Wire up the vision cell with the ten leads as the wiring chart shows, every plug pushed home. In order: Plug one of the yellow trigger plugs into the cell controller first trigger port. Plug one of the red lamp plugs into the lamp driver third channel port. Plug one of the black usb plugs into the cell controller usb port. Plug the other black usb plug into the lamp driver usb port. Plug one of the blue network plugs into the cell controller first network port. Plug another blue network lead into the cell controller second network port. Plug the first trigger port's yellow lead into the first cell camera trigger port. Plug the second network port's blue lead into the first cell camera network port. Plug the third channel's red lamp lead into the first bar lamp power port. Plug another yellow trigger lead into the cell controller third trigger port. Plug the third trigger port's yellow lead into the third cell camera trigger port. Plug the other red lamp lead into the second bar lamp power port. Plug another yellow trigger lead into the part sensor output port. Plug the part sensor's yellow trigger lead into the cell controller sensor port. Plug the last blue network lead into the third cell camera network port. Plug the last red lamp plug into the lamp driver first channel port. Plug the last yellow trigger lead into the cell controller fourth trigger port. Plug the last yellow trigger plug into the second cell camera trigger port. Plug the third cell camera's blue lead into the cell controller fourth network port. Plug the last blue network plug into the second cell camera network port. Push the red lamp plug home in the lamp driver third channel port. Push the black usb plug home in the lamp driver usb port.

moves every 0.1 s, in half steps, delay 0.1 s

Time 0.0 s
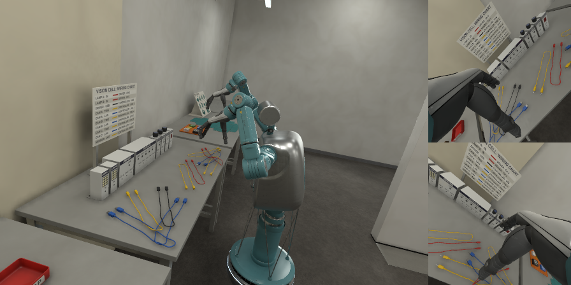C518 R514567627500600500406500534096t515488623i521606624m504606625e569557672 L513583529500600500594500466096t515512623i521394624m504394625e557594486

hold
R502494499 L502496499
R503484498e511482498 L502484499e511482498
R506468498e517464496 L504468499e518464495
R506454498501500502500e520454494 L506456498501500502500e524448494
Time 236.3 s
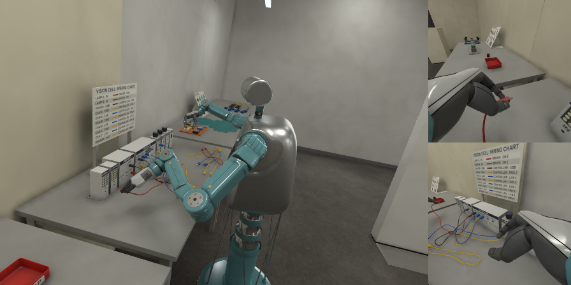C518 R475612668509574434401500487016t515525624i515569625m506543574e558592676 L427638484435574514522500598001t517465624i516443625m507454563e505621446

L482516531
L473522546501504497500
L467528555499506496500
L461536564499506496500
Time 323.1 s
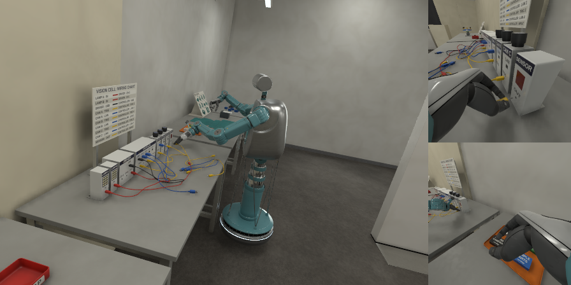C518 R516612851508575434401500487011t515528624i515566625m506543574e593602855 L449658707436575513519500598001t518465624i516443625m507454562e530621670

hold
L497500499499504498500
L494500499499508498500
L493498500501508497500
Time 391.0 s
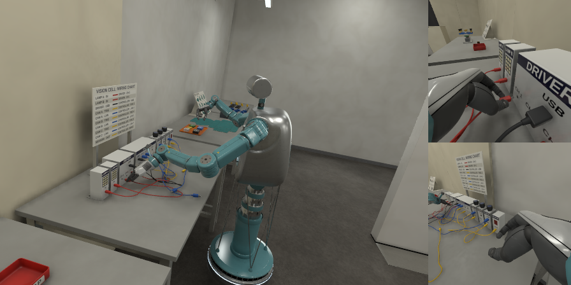C518 R492612741508574434401500487016t515525625i515569625m506543574e567604743 L414658544437577511518500598000t516462624i516441625m507455562e511616526

hold
hold
L497502499500502500500
L496502501
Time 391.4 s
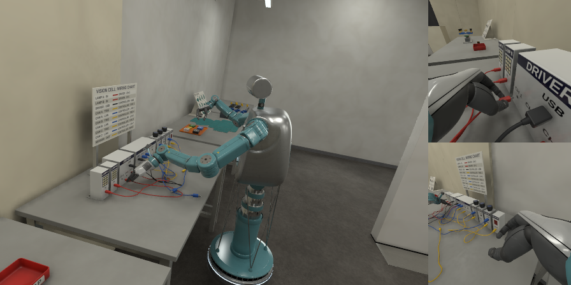C518 R492612741508574434401500487016t515525625i515569625m506543574e567604743 L414658544437577511518500598000t516462623i516441625m507455562e511616526

L494502502
L492500503502502499500
L492500503
L492500503500500500500
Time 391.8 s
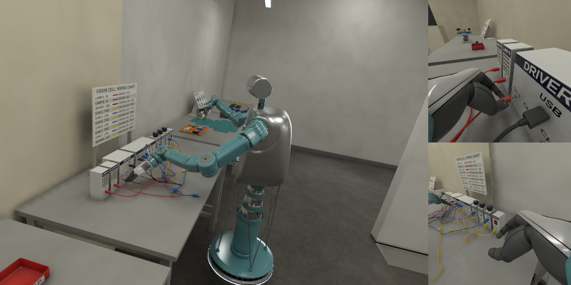C518 R492612741508574434401500487016t515525625i515569625m506543574e567604743 L413658544437577512519500598000t516462623i516441625m507455562e510616527

L492500503
L492498503
hold
L496500501
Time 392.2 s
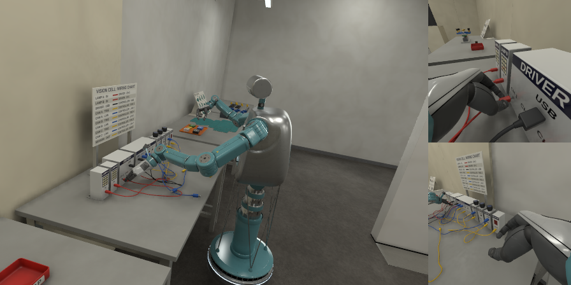C518 R492612741508574434401500487016t515525625i515569625m506543574e567604743 L411658545437577512519500598000t516462623i516441625m507455562e510616528

Lt502484494i503519492
L498500501t503480492i504522490
Lt504477490i505525488
L497500502t504472487i506529485
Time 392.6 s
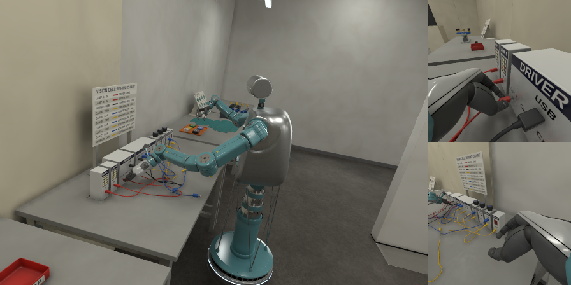C518 R492612741508574434401500487016t515525625i515569625m506543574e567604743 L411658545437577512519500598000t516462623i517441625m507455563e509616529

L493500504t504469484i504532482
L492500505i506531483
L490502507
L488502508t505470485
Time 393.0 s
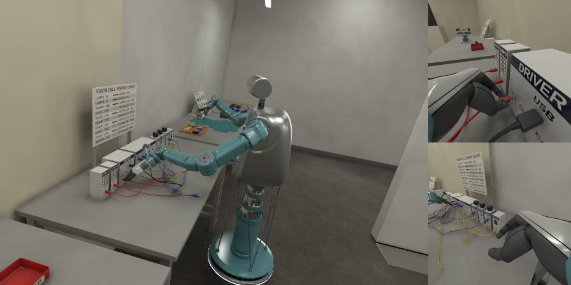C518 R492612741508574434401499487016t515525625i515569625m506543574e567604743 L410658545437577512518500598000t515462623i516442625m507455563e509616529

L487502509
L485500510
L484500508
L487502509
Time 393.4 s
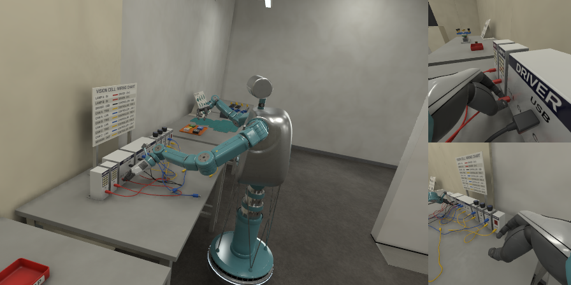C518 R492611741508574434401499487016t515525625i515569625m506543574e567604743 L409658545438577511518500598000t514462623i516442625m507455563e508616531

L489500509
hold
hold
L497500502e499492496
L502500499t506477490i505525489e502494489
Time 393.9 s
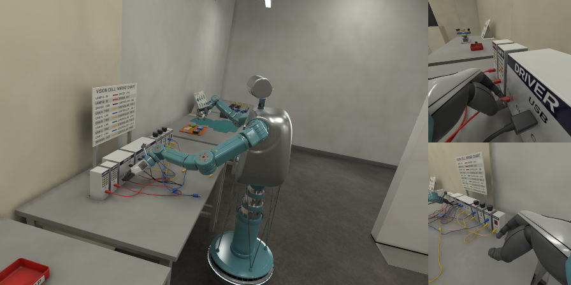C518 R492611741508574434401499487016t515525625i515569625m506543574e567604743 L409658545438577511518500598000t514461623i516442625m507455563e508616532

L502500499t501492497i501509497
Lt499500500i500499500
Lt499501500i500499500
Lt499501500i500498500
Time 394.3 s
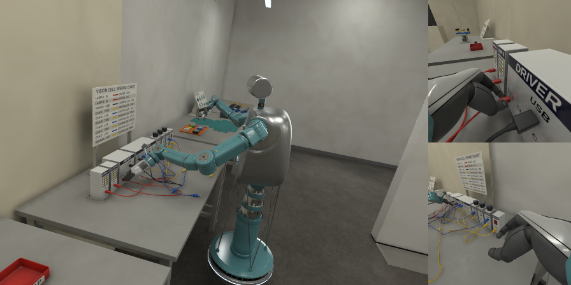C518 R492612741508574434401500487016t515525625i515569625m506543574e567604743 L409658545437577512519500598000t515463623i516441625m507455563e508615530

Lt500502500i500498500
Lt500507500i500495500m500500502
Lt500508500i499494500m500499504
Lt501506500i500496500m500500505
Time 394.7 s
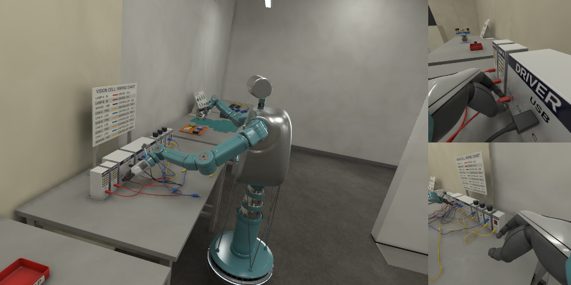C518 R492612741508574434401500487016t515525625i515569625m506543574e567604743 L409658545437577512519500598007t514467624i516436625m507455564e508615530

Li500499500m499502508
L502500499t501501501i500501500m499502506
L506494498m500500504
L511486498m500500502
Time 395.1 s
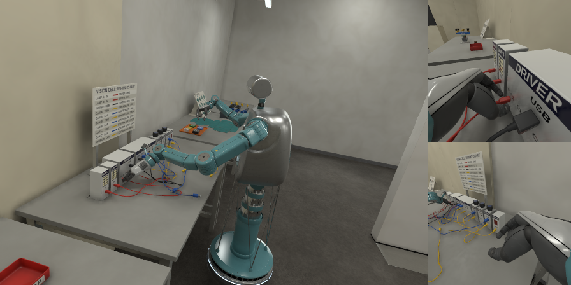C518 R492612741508574434401500487016t515525625i515569625m506543574e567604743 L409658545437577512519500598012t515472624i515434625m506457571e508615530

L517476496m500500502
L523466495
L531454492m500500502
L537446490
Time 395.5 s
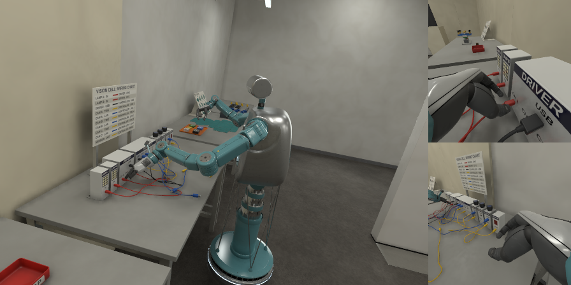C518 R492612741508574434401500487016t515525625i515569625m506543574e567604743 L414652544437577512519500598012t515472625i515434625m506457573e510614526

L539446491
L535450491
L529462493e508480473
L521472496
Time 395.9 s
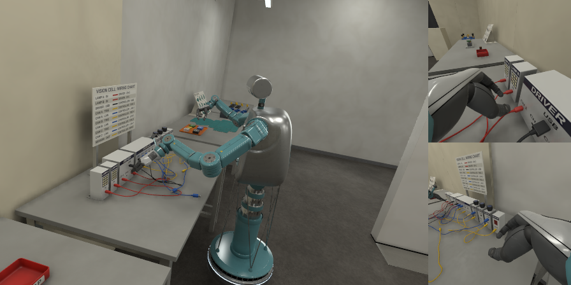C518 R492612741508574434401499487016t515525625i515569625m506543574e567604743 L421641542437577512519500598012t515472625i515434625m506457574e514611518

L512484497
hold
L500500500
hold
hold
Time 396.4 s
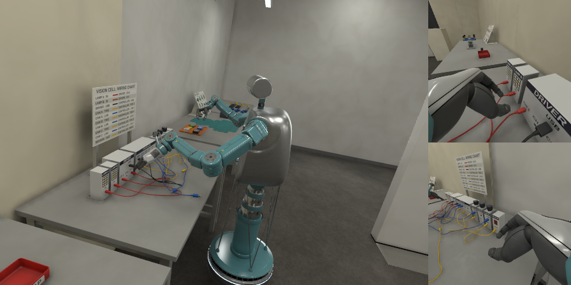C518 R492612741508574434401500487016t515525625i515569625m506543574e567604743 L424638542437577512519500598012t515472625i515434625m506457574e514609515

B500502500
B500508500
B500516500
B500525500
B500533500
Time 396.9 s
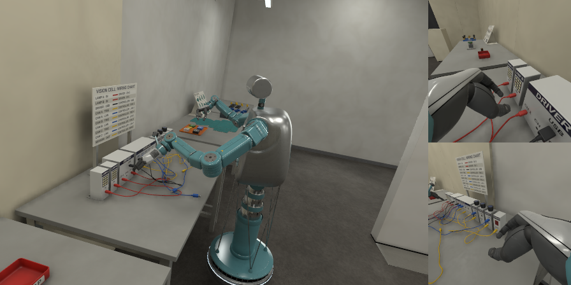C518 R491612738508574434401499487016t515525625i515569625m506543574e566604739 L423638539437577512519500598012t515472625i515434625m506457574e514609512

B500540500
B500546500
B500552500
B500557500
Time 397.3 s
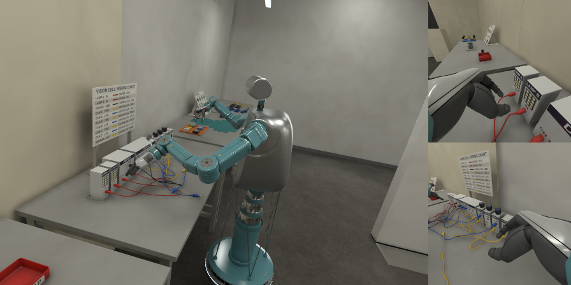C518 R487612721508574434401499487016t515525625i515569625m506543574e562604722 L419638522437577512519500598012t515472625i515434625m506457574e510609495

B500561500
B500564500
B500566500
B500567500
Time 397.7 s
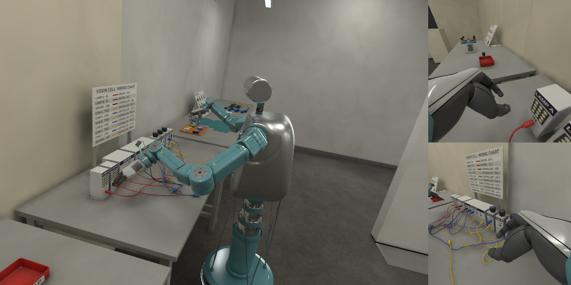C518 R481612694508574434401499487016t515525625i515569625m506543574e556604696 L413638495437577512519500598012t515472625i515434625m506457574e504609468

B500568500
B500567500
B499565500
R500500500 B499562500
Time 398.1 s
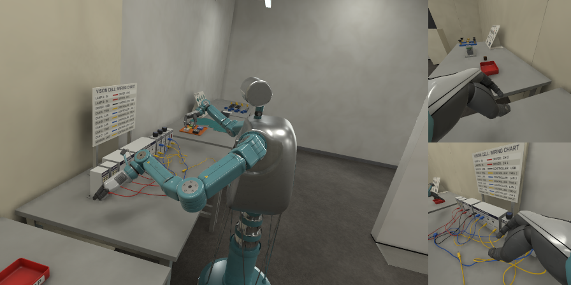C518 R474612664508574434401500487016t515525625i515569625m506543574e549604666 L406638465437577512519500598012t515472625i515434625m506457574e497609438

B500558500
B501554500
B500548500
B500542500
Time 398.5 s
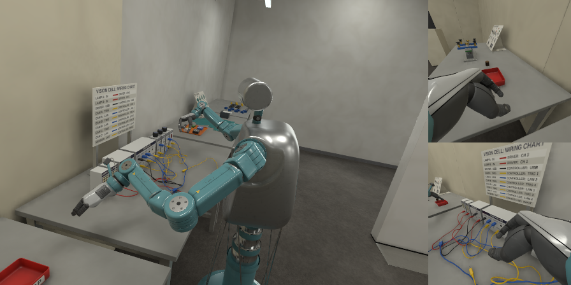C518 R469612638508574434401500487016t515525625i515569625m506543574e544604640 L401638439437577512519500598012t515472625i515434625m506457574e491609412

B500535500
B500527500
B500519500
B500511500
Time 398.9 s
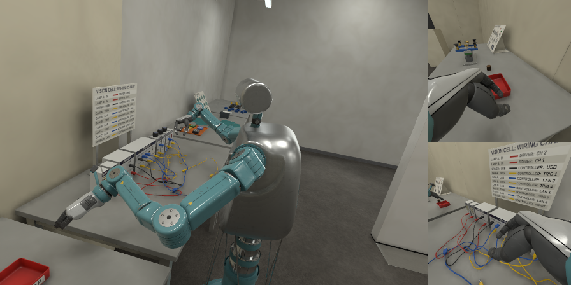C518 R465611622508574434401500487016t515525625i515569625m506543574e540604624 L397638423437577512519500598012t515472625i515434625m506457574e488609396

hold
hold
R508516504500506500500t500502500 L503496501500506500500
R518530505500512500500i500499500 L506494498500514500500
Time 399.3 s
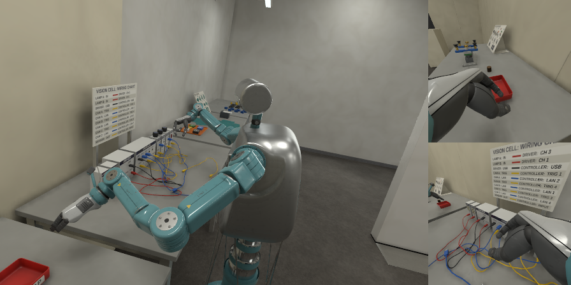C518 R465612620508574434401500487016t515525625i515569625m506543574e540604622 L397638421437577512519500598012t515472625i515434625m506457574e487609394

R528546506500520500500t501509498i501492498m500500498 L511490498500522500500
R534558509500524500500t500501500i500499500m500501500 L512486500500528500500
R540568510500528500500t501508498i501493499m500500499 L512484500501534502500
R543574510500530500500t499497501i499502501m500500501 L513484498501536502500
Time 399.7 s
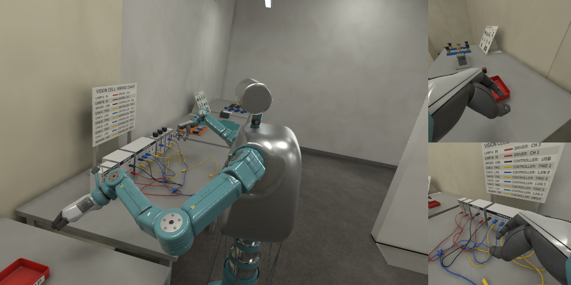C518 R469621621500575433400500500008t516531624i516564624m506543573e552611622 L399636421440577521533500594012t515472625i515434625m506457574e491606388

R544578512500532500500t500503500i500498500 L516482499500536500500
R543580510499532498500t499496501i499502501 L516482499500538500500
R540582507499532498500 L514482500503538501500
R534580501500532500500 L513484498503538501500
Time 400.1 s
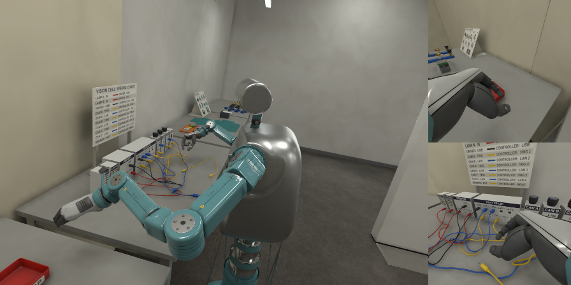C518 R478637624484574435403500523008t515531624i516564625m506543574e570620617 L402632421447577536557500582012t515472625i515434625m506457574e499599379

R524572496500526500500t500498500 L513482498500538500500
R512560490500520500500 L513482498500536500500
R502544489500512500500 L512482500500536500500
R497530488 L513484498502538499500
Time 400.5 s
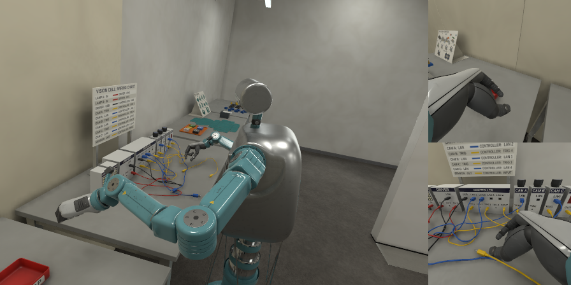C518 R483652623471574439409500542011t515528624i515566626m506543574e580629608 L405629422459576550577500563012t515472625i515434625m506457574e505591372

R496516493 L513482498503538501500
R499506498 L513482501501536502500
L513484501500536500500
L513484501502538499500
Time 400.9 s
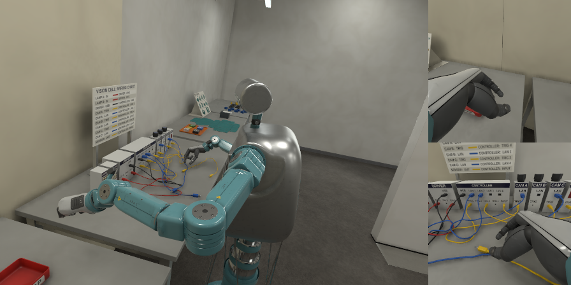C518 R482656622470574440410500544012t515528624i515566626m506543574e581630606 L409625422474576560592500540012t515472625i515434625m506457574e509585370

L512482500502538499500
L513482501500538500500
L514484503500538500500
L512482504501538502500
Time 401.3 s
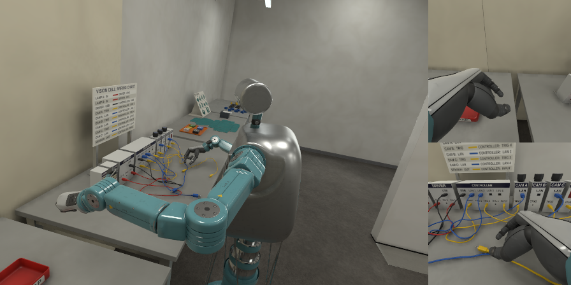C518 R482656622470574440410500544012t515528624i515566626m506543574e581630606 L412621422491576565599500514012t515472625i515434625m506457574e509584370

L512482504503538501500
L511482502502538499500
L512482504500538500500e470512517
L512484504500538500500
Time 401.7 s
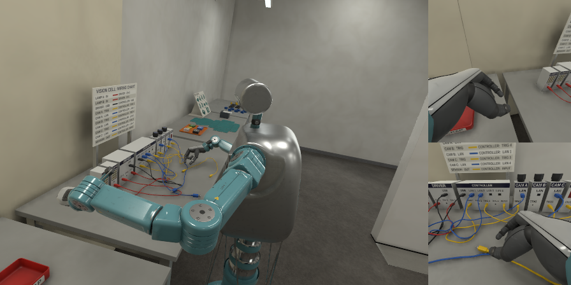C518 R482656622470574440410500544012t515528624i515566626m506543574e581630606 L415617423509575566599500487012t515472625i515434625m506457574e505588372

L514484503500536500500
L512484504502536499500
L511484502502532499500
L509488503500526500500
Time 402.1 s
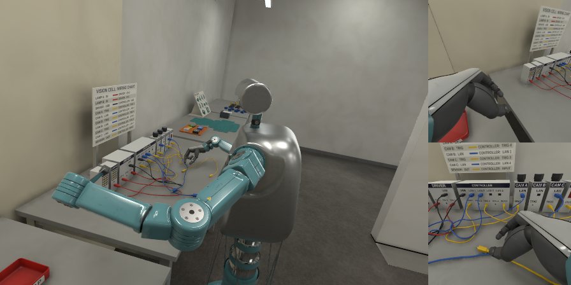C518 R482656622470574440410500544012t515528624i515566626m506543574e581631606 L419614423526574561592500460012t515472625i515434625m506457574e498590376

L507492503499520498500
L504494502499514498500
hold
hold
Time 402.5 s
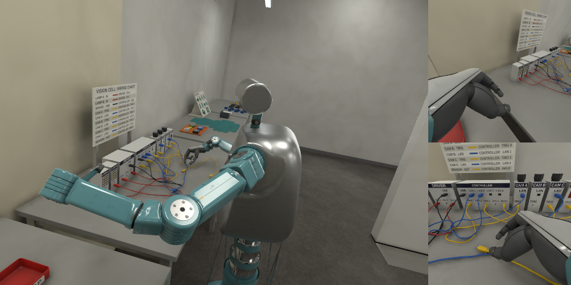C518 R482656622470574440410500544012t515528624i515566626m506543574e581631606 L420612424536574557584500447012t515472625i515434625m506457574e492591381

hold
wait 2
L499500498
hold
hold
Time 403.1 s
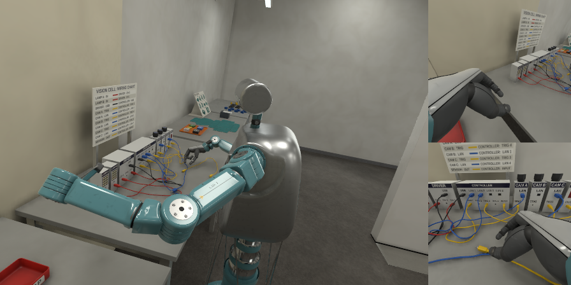C518 R482656622470574440410500544012t515528624i515566626m506543574e581631606 L420612424536574556584500446012t515472625i515434625m506457574e492591381

hold
R493504490t500503499i500497499
R488506479t501507499i501493498m500500499
R486510471t500502500i500497500m500500501
R484514468t500505499i500495499m500500499
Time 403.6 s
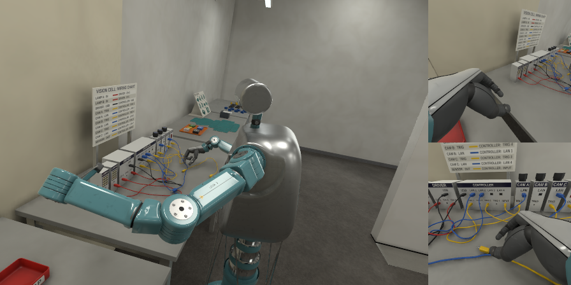C518 R481657620470574440410500544008t515530624i516563625m506543574e580631606 L420612424536574556584500446012t515472625i515434625m506457574e492591381

R485522469500502500500t501508498i501492498m500500497
R486530476t500498501i500503501m500500501
R493532486i499505501
R497528495m500500502
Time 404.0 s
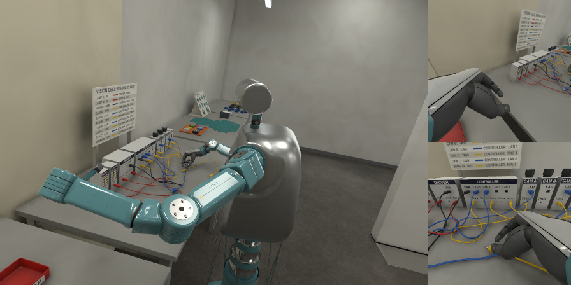C518 R478661614470574440410500545000t516536623i516557624m506543572e580634603 L420612424536574556584500446012t515472625i515434625m506457574e492591381

R501522497
R501516497t500501500i500501500
Rt500501500i500499500
Rt499503500
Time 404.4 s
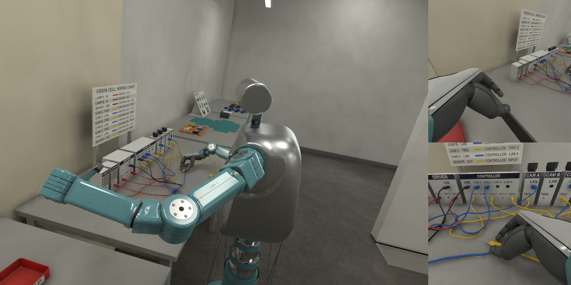C518 R478666613470574440411500545008t516531625i515563625m506543574e579635601 L420612424536574556584500446012t515472625i515434625m506457574e492591381

R502504499t499504499i500498500
Rt500510497i501492498m500500498
Rt499502500i500497501m500500501
Rt499507498i501495498m500500499
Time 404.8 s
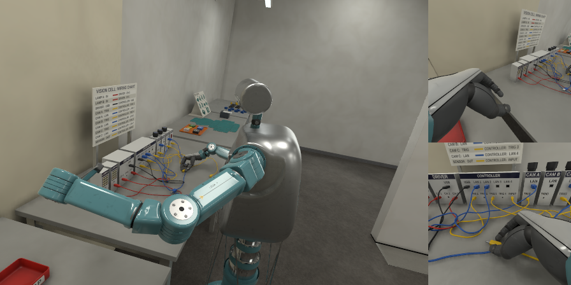C518 R478666613470574440410500545003t517534624i516560625m506543574e579635601 L420612424536574556584500446012t515472625i515434625m506457574e492591381

Rt500514496i502488496m500500497
Rt501523491i504478490
Rt503532485i506471485m500500497
Rt503533484i506470484m500500497
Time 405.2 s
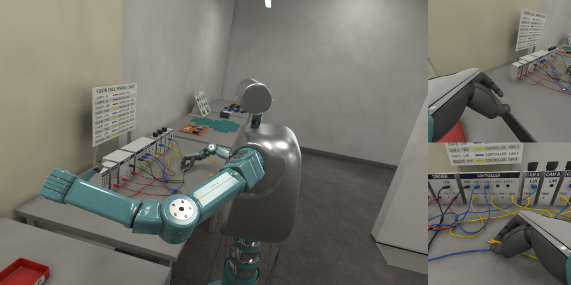C518 R478666613470574440410500545000t517536624i516558625m506544571e579635601 L420612424536574556584500446012t515472625i515434625m506457574e492591381

Rm500500497
R500500500i506470484m500500497
R500496500m500500497
R500490500t502533483i506469483m500500497
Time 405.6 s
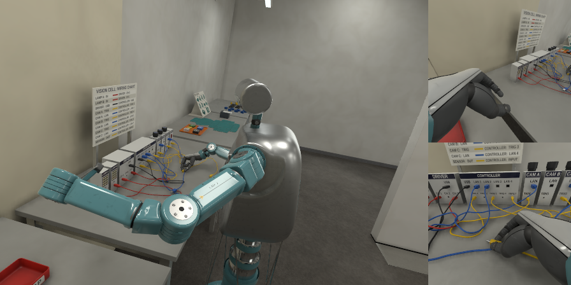C518 R478666612470574440410500545000t517538624i516558624m506544568e579635601 L420612424536574556584500446012t515472625i515434625m506457574e492591381

R500480500
R500470500m500500497
R500462500
R500458500
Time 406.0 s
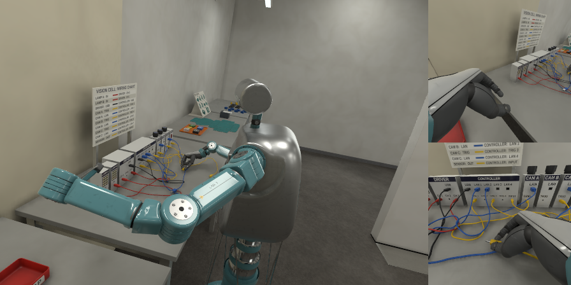C518 R478662612470574440411500545000t516538624i517558625m507544565e580634602 L420612424536574556584500446012t515472625i515434625m506457574e492591381

R500462500m500501499
R500472500
R500486500
hold
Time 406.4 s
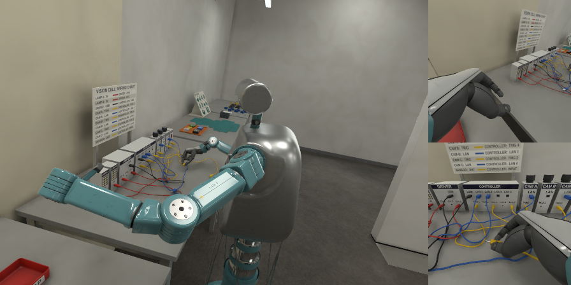C518 R478655612470574440410500545000t516538624i517558625m507544563e580632604 L420612424536574556584500446012t515472625i515434625m506457574e492591381

R500498500
hold
hold
hold
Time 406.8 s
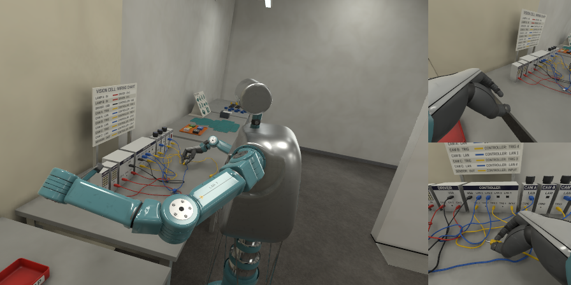C518 R478654612470574440410500545000t516538624i517558625m507545563e580632605 L420612424536574556584500446012t515472625i515434625m506457574e492591381

hold
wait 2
R488498503500506500500
R477494508500514500500
R464490511498522501500
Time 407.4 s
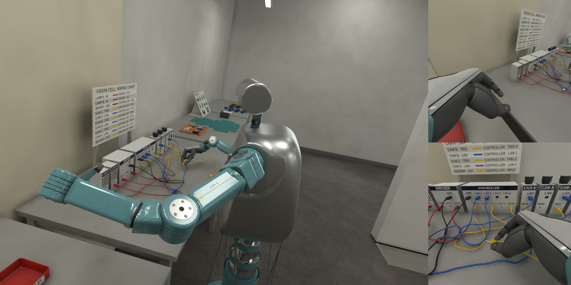C518 R476654613468574441412500547000t516538624i517558625m507545563e580632605 L420612424536574556584500446012t515472625i515434625m506457574e492591381

R453486516498526501500
R442482521500530500500
R434480524500534500500
R432480523498536501500
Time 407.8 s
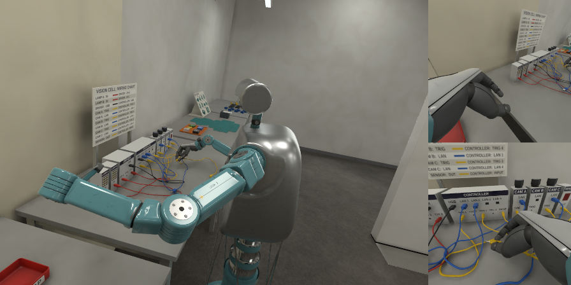C518 R465651617457574448423500564000t516538624i517558625m507545563e573634604 L420612424536574556584500446012t515472625i515434625m506457574e492591381

R433482522498536501500
R438484522500536500500
R443486518501536502500
R448488515501538502500
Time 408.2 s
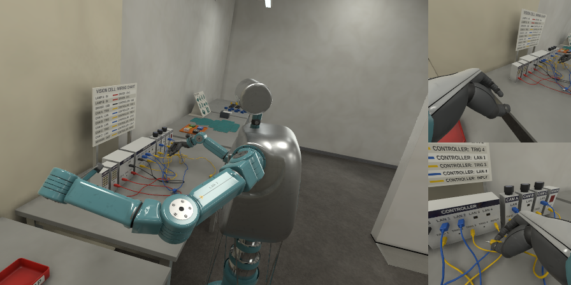C518 R451647622445573460442501582000t516538624i517558625m507545563e559636601 L420612424536574556584500446012t515472625i515434625m506457574e492591381

R453492509500538500500
R460496505500536500500
R468500502500536500500
R476506499501536502500
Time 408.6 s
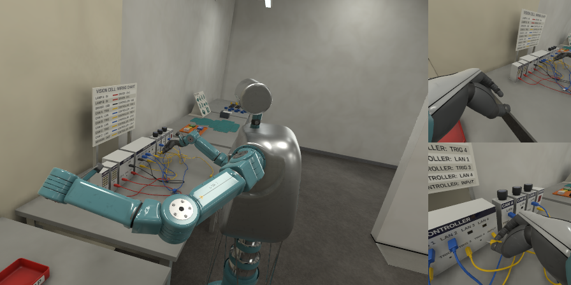C518 R441645625436573476466501594000t515538624i517558625m507545563e546639594 L420612424536574556584500446012t515472625i515434625m506457574e492591381

R481510493501536502500
R486514490500536500500t506532483
R488518489500536500500
R491524487501536502500e474504457
